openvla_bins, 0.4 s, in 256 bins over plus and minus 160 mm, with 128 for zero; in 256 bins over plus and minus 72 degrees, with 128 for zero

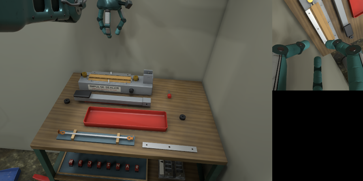R -106 -244 789, -4 82 58, -90 23 -38, 40, tips 0 -28 153, 24 14 153, -24 14 153. Base. Camera 574, 4 -78 -63

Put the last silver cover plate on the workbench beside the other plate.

127 145 143 128 128 128 68 128 128 128 128 128 128 128 128 128 128 128 128
